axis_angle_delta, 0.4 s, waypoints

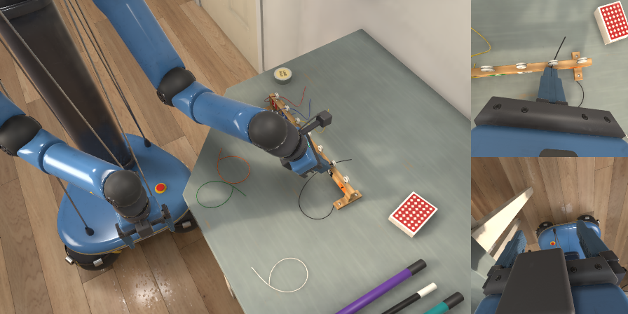R 515 99 752, 0 0 -100, 0 -100 0, 94. L 591 528 867, 11 56 -82, 98 -18 0, 0. Camera 1013 194 1676, -55 17 -82, 40 91 -8

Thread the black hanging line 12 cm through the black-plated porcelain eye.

left position: 0.0 0.0 0.1; rotation: -0.22 -0.37 0.91 0.1; gripper: 4.2
